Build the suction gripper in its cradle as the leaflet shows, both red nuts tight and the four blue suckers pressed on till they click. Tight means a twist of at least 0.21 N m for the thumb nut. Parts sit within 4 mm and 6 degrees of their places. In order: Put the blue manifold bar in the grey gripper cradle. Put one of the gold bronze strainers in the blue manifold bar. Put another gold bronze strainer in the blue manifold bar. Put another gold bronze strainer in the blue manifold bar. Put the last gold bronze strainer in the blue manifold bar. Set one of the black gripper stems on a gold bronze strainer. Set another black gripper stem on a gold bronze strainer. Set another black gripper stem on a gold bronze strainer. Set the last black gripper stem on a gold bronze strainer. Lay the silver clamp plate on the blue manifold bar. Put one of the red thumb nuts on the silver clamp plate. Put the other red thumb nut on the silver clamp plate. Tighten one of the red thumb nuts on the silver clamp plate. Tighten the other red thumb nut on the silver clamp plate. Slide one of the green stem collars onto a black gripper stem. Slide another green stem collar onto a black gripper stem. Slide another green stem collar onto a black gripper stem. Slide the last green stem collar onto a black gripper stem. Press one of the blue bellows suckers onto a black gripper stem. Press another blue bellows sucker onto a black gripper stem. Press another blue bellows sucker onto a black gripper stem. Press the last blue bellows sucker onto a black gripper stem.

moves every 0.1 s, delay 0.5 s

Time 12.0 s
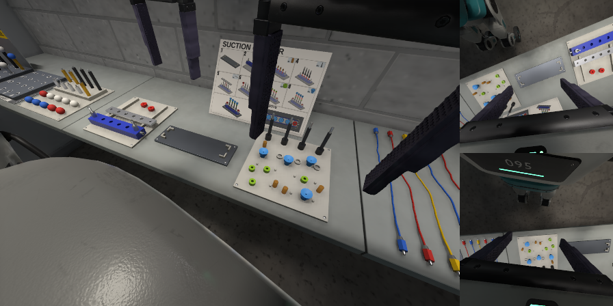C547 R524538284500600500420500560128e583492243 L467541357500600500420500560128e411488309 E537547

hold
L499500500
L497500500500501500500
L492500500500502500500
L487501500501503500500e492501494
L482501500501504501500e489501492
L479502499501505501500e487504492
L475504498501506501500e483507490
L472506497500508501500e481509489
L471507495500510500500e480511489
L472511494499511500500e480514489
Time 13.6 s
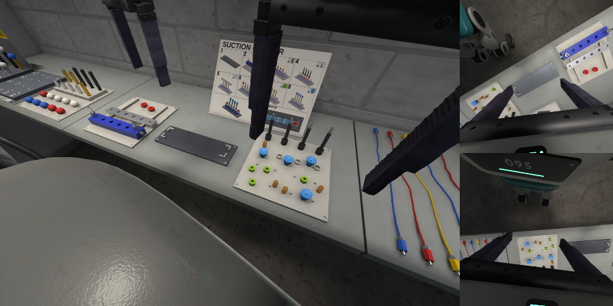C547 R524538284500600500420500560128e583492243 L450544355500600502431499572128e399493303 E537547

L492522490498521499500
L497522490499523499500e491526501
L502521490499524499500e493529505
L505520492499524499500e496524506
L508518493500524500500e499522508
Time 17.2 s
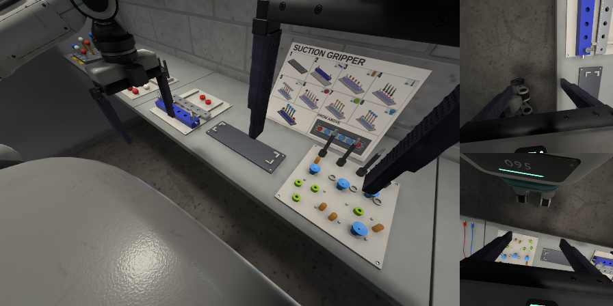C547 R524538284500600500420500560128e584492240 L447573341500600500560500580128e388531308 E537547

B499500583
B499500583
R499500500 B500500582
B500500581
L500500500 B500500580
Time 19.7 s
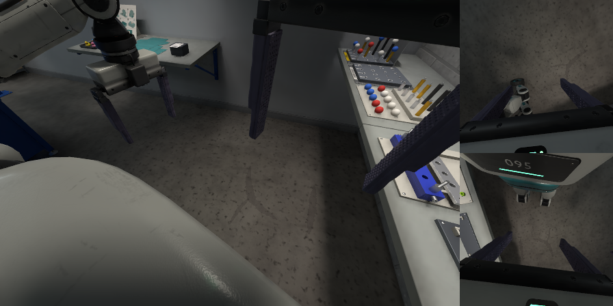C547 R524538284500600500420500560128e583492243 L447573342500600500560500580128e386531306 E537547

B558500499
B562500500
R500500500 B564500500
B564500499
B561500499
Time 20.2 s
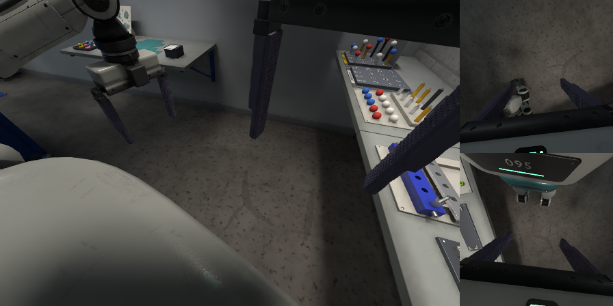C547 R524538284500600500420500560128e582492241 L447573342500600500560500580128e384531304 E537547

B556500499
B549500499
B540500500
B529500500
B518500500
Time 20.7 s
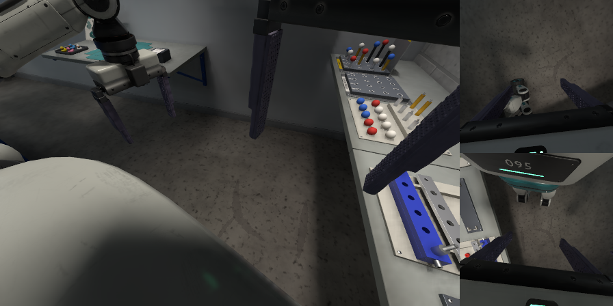C547 R524538284500600500420500560128e581492240 L447573342500600500560500580128e384531303 E537547

B507500499
B501500496
B499500489
B500500480
L501500501 B501500472
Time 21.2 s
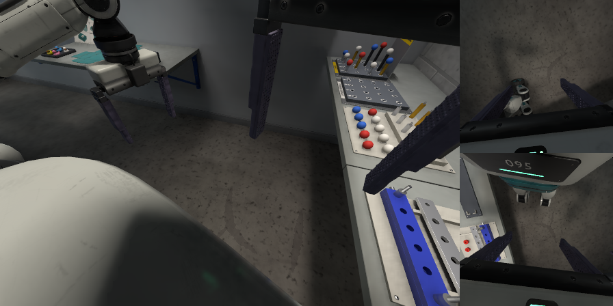C548 R524538284500600500420500560128e582492242 L447573342500600500560501580128e385531305 E537547

R501500500 B501500464
L501500500 B500500457
B500500450
B500500444
B500500439
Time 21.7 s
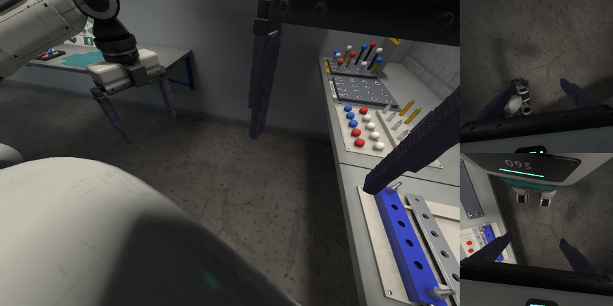C547 R524538284500600500420500560128e583492244 L447573342500600500560500580128e385531305 E537547

R501500500 L501500500 B500500433
B500500429
B500500425
B500500422
B500500420
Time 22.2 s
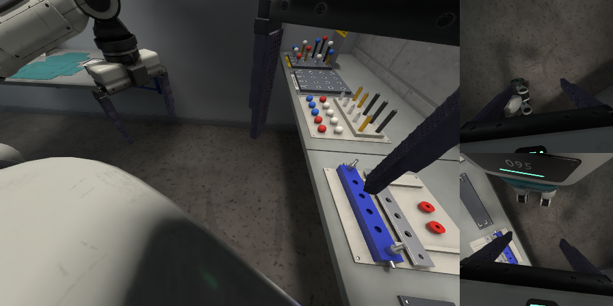C547 R524538284500600500420500560128e583492245 L448573342500600500560500580128e384531304 E537547

B500500419
B500500419
B500500419
B500500420
B500500422
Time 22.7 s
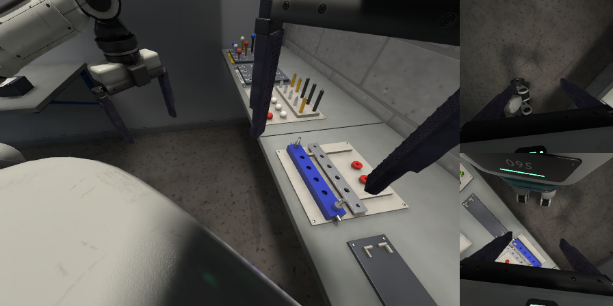C547 R524538284500600500420500560128e583492245 L448573342500600500560501580128e384531304 E537547

B500500425
B500500429
B500500434
B500500439
B500500444
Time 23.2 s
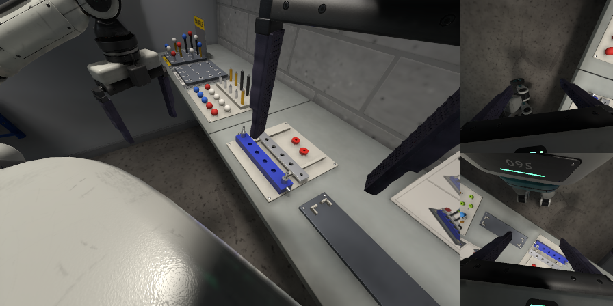C547 R524538284500600500420500560128e583492245 L448573342500600500560501580128e384531304 E537547

B500500450
L499500500 B500500458
R499500500 B500500465
B500500472
B500500480
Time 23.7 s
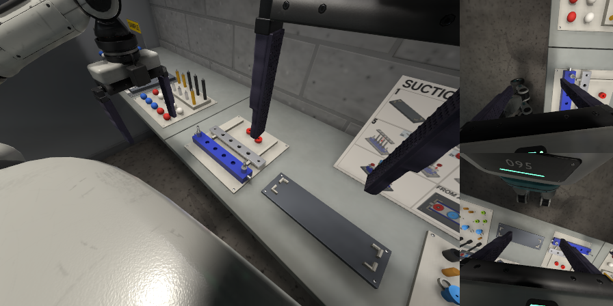C547 R524538284500600500420500560128e583492245 L448573342500600500560501580128e385531305 E537547

B500500489
L499500500
hold
hold
hold
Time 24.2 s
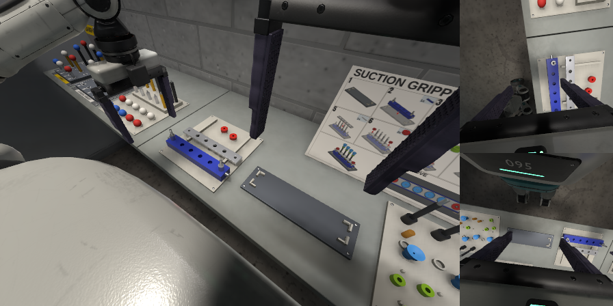C547 R524538284500600500420500560128e583492243 L447573342500600500560500580128e386531306 E537547

hold
E488500
E461500
E429500
E403500
E395500
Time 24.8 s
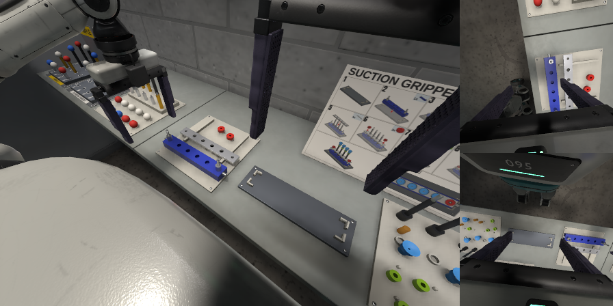C547 R524538284500600500420500560128e583492243 L447573342500600500560500580128e386531306 E537547

E407500
E438500
hold
hold
hold
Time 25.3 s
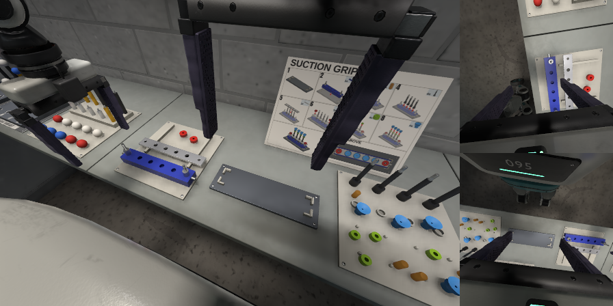C547 R507538289500600500406500533128e575492267 L416573320500600500533500594128e368531268 E519547

hold
hold
hold
R508505505500505500500e510497497 L507506506
R517511511500510500500e520495495 L514513513
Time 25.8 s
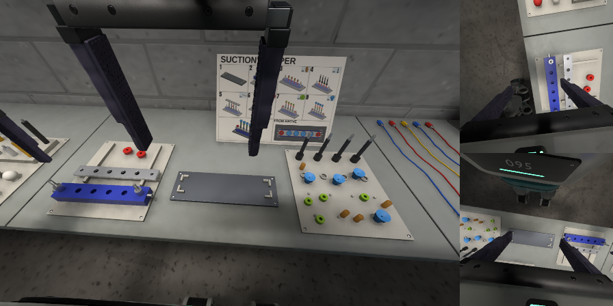C547 R491538288500600500400500506128e563492286 L395573294500600500506500600128e363531231 E503547

R525515516500514500500e526500497 L523520520
R528518519500517500460e529506500 L529525526500500500460
R530519520500518500460e530509501 L529527526500500500460
R531519520500519500460e529509499 L525527522501500500460
R531519520500519500500 L516527514501500500460
R530518520500518500500 L506527506501500500472
R530518520500518499460 L501523502
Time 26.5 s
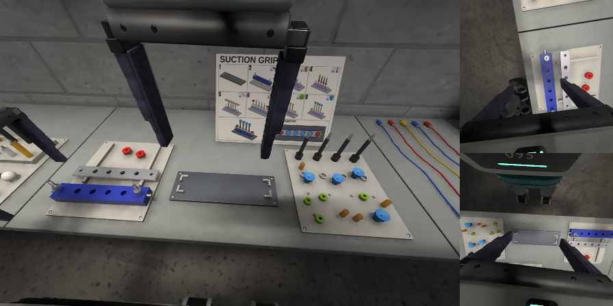C547 R497542292500600500402500519128e570491285 L400578299500600500506500600128e363534238 E503547

R531517520500518499460 L500518500
R532517520500518500460 L500510500
R532517520500518500460
R531517521500518500460
R530517521501519499473e517507493
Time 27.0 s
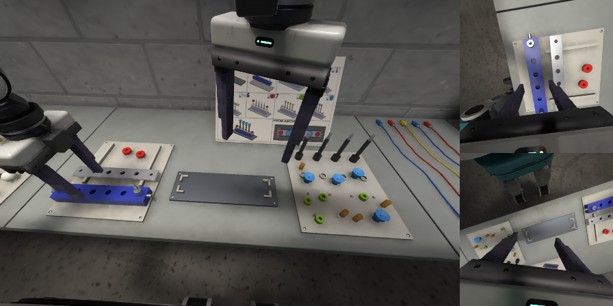C547 R514553303499600500415499552089e586497284 L411594308500600500506500600065e366541250 E503547

R530519520500519499500e516507493
R530519520500518500500
R530521519500518500500
R529522519501518499500
R527524518501518499500
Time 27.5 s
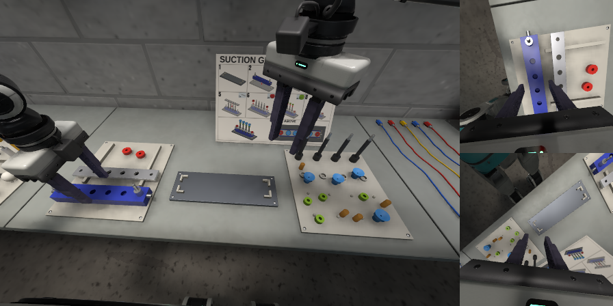C547 R531562315499600500438500578035e598504282 L411599309500600500506500600065e366541249 E503547

R526525517500518500500
R524528516500518500500
R521532514501518500500
R513535509501515500500e505512500
R506536504500511500500e501512503
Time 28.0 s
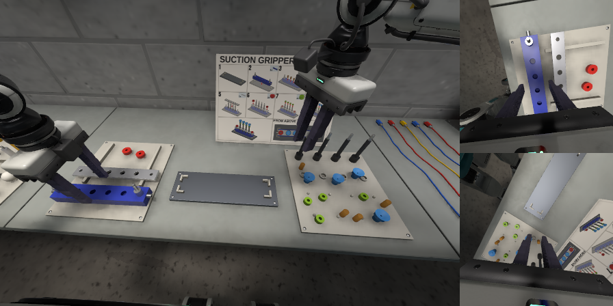C547 R547574325500600500469500595027e606509279 L411598309500600500506500600065e366541249 E503547

R502529502500506500500e500510503
R501520501
R499510500501500500500
R499503499
hold
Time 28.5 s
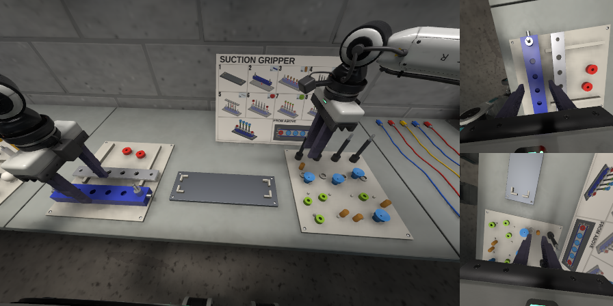C547 R559590333500600500502500600027e610517278 L411599309500600500506500600065e366541249 E503547

hold
hold
L500509500500499500500
L500518500
L500524500
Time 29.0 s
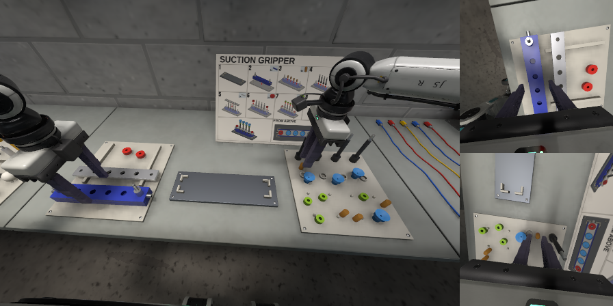C547 R559600333500600500507500600027e610520279 L411599309500600500506500600065e366541249 E503547

L500525500
L500516500
L500506500
hold
L500500500500500500460
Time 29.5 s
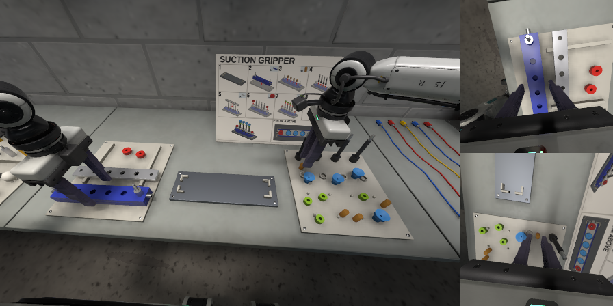C547 R559600333500600500507500600027e610520279 L411604309500600500505500600065e366542249 E503547

L500499500500500500460
L500499500500500500460
hold
L500500500500500500460
L500500500500500500460
L500500500500500500490
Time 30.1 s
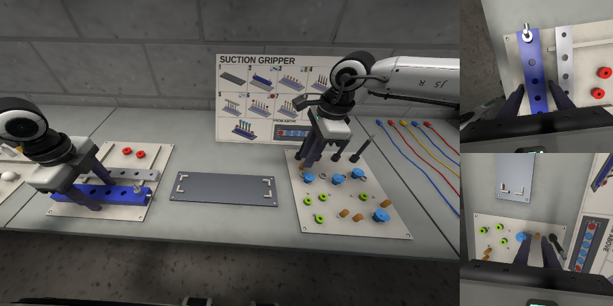C547 R559600333500600500507500600027e610520279 L411610309500600500505500600065e366543248 E503547

L500500500500500500490
L500500500500500500490
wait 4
L500489500
L500477500
L500463501
L502456500
L511458501
L523465502
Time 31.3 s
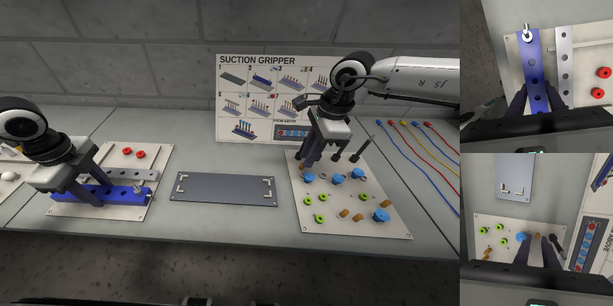C547 R559600333500600500507500600027e610520279 L411609309500600500505500600045e366543248 E503547

L537472504
L547477505e520501544
R501500500 L552482505e523491544
Re500499500 L554485505500501499500e524484540
L554489505e526478538
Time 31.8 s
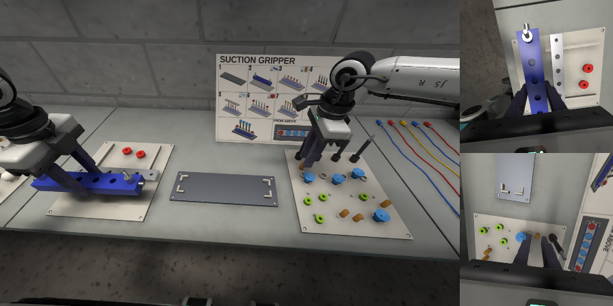C547 R559600333500600500507500600027e611520279 L413592308500600500505500600045e367541252 E503547

Re500500500 L555493505e529475535
L555496504e534479534
L554498505e538489533
L554501505e541495531
L555504505e543498528
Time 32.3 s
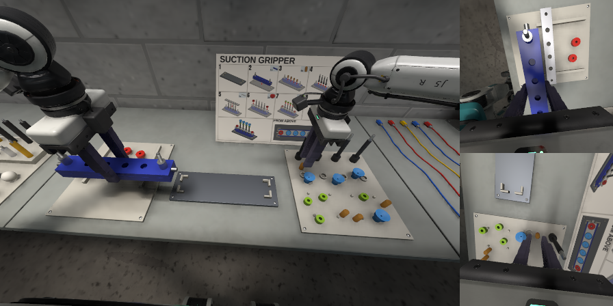C547 R560600333500600500507500600027e610520279 L438581311499600500505500600045e378540274 E503547

L554508504e543501524
L552512504500501499500e543503520
L547517504e541508516
L539523504e534510511
L525528502e520512506
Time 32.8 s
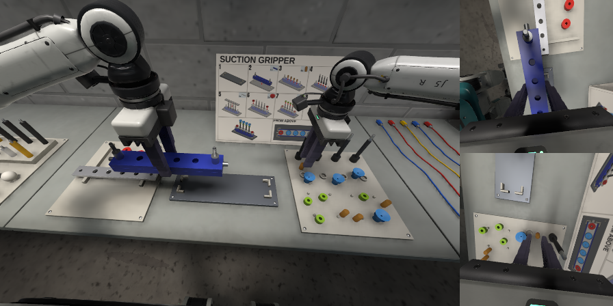C547 R560600333500600500507500600027e610520279 L467581314499600500505500600045e398531293 E503547

L511529501
L503524500
L500518500
L500508500
hold
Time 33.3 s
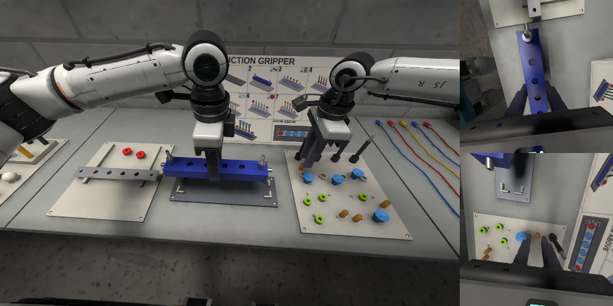C547 R560600333500600500507500600027e610520279 L494590316499600500506500600045e421534303 E503547

hold
hold
hold
L500503500
L500508501
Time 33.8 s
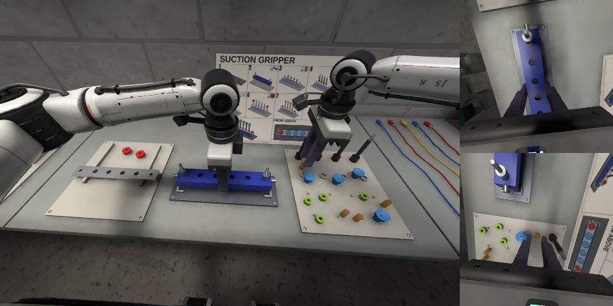C547 R560600333500600500507500600027e610520279 L497602316500600500506500600045e423540304 E503547

L500510500
L500508500
L500507500
L500506500
L500503499
hold
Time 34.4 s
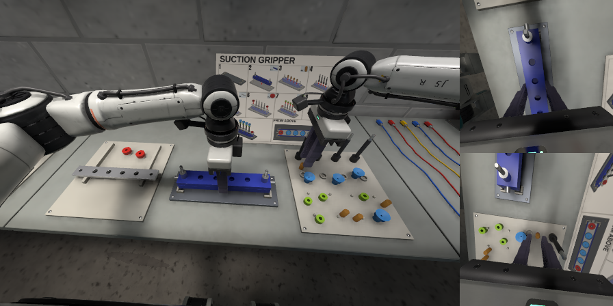C547 R560600333500600500507500600027e610520279 L497605316500600500506500600045e423541304 E503547

hold
R500504502 L500501500500500500519
R500507503
R500510502
R500511501
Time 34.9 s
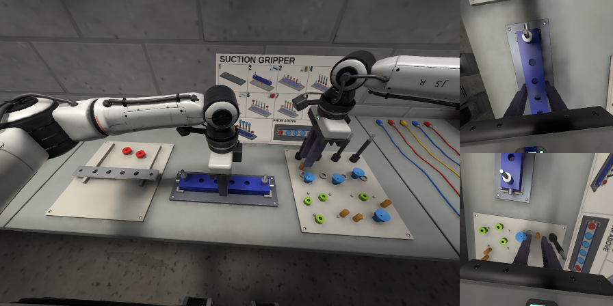C547 R560600333500600500507500600027e610520279 L497609316500600500506500600045e423543303 E503547

R500512500
R500512500
R500508500
R500503500
hold
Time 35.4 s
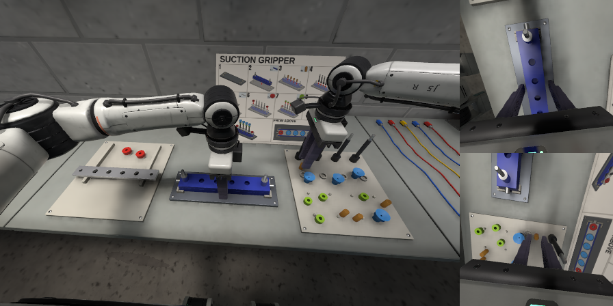C547 R560603334500600500507500600027e610521280 L497609317500600500506500600064e423543303 E503547

R500500500500500500473
hold
hold
hold
hold
hold
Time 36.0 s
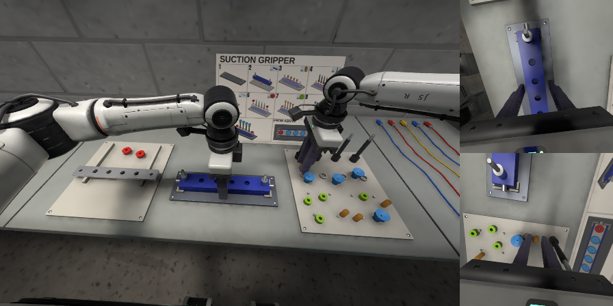C547 R560607334500600500507500600027e610524281 L497609316500600500506500600064e423544304 E503547

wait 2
R500488500 L500489500
R500476500 L500477500
R499468499 L500466499
R498465499 L498462500500500500496e500479501
R491466496e499492499 L488464501e491479498
R481469492e491483502 L475469503
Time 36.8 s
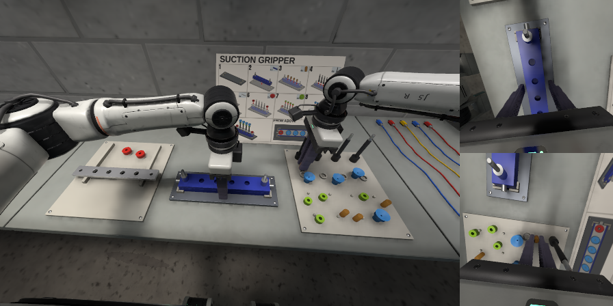C547 R560607334500600500507500600012e610524281 L497609316500600500506500600064e423544304 E503547

R468473487 L462475505
R457475484 L452481506
R452483480 L448486506
R451489480 L446490507
R450498480 L445494507
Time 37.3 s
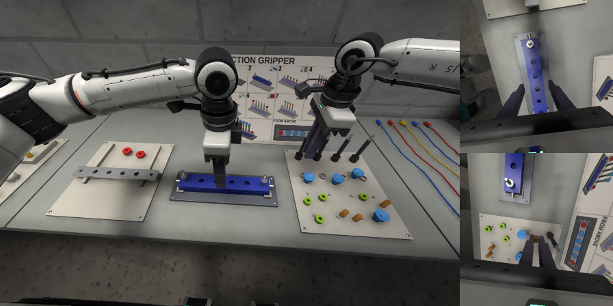C547 R558591334499600500507500600012e610518279 L495592317500600500506500600062e421535304 E503547

R451506480e469494514 L446498506e463499472
R456514481e470497513 L446501506
R463519485 L445503507
R477524491 L446506507
R490526496 L447509507
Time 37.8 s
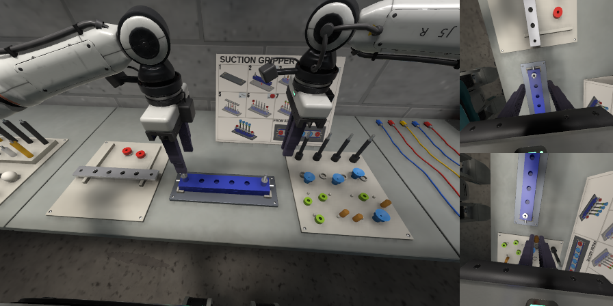C547 R535580324500600500507500600012e598509284 L469582320500600501506499600060e400532295 E503547

R497524499 L448513507
R499519499500500500500 L449518506
R500511500 L456523505
L466526504
L481524503
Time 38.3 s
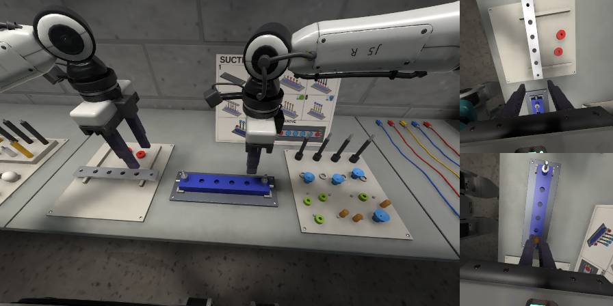C547 R514588316500600500507500600012e584510291 L439583323501600500506500600060e381534278 E503547

L493519501
L498511500
hold
hold
hold
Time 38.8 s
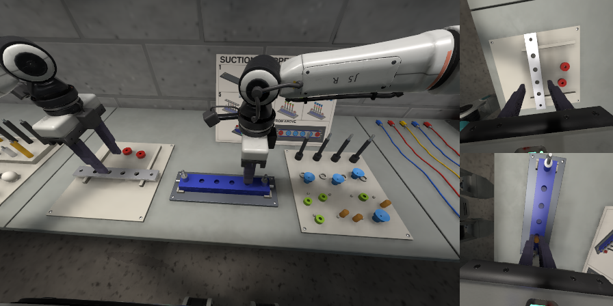C547 R513596315500600500507500600012e583514292 L414594326500600500506500600060e372537265 E503547

hold
R500505501
R500511501
R500513500
R500511500
R500510500
